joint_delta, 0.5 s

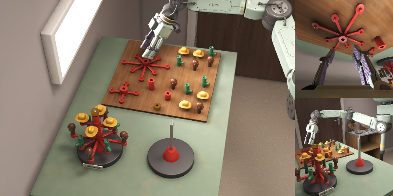R joints 66 108 -91 80 -59 63 154, 855 -164 97, 41 32 -85, -61 79 0, 52. Torso joints 618. Base. Camera 300 1208 1320, 26 -65 -71, -93 -36 -2

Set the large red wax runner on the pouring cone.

R499490491502491489497490 B500500500
